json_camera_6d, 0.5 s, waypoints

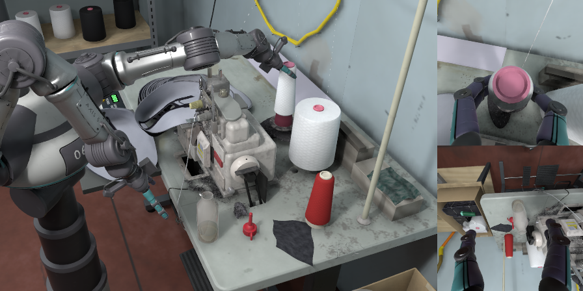R -126 108 971, 41 59 69, -41 -56 72, 83, tips 0 -50 96, 8 49 97, -8 49 97. L 197 -209 1362, 63 31 71, 49 54 -68, 40, tips 0 26 96, 8 -24 96, -8 -26 96. Camera 883, 0 -79 -61
{"right": {"position": [-0.126, 0.108, 0.971], "rotation": [-0.816, 0.578, -0.010, -0.407, -0.561, 0.721], "gripper": 0.083, "thumb": [0.000, -0.050, 0.096], "index": [0.008, 0.049, 0.097], "middle": [-0.008, 0.049, 0.097]}, "left": {"position": [0.197, -0.209, 1.362], "rotation": [0.595, -0.782, -0.187, 0.493, 0.539, -0.683], "gripper": 0.040, "thumb": [0.000, 0.026, 0.096], "index": [0.008, -0.024, 0.096], "middle": [-0.008, -0.026, 0.096]}}

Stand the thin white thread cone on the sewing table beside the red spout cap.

{"right": {"position": [-0.126, 0.108, 0.970], "rotation": [-0.816, 0.578, -0.010, -0.407, -0.561, 0.721], "gripper": 0.083, "thumb": [0.000, -0.050, 0.096], "index": [0.008, 0.049, 0.097], "middle": [-0.008, 0.049, 0.097]}, "left": {"position": [0.197, -0.250, 1.330], "rotation": [0.631, -0.763, -0.141, 0.492, 0.534, -0.687], "gripper": 0.025, "thumb": [0.000, 0.004, 0.089], "index": [0.008, -0.007, 0.092], "middle": [-0.008, -0.006, 0.092]}}
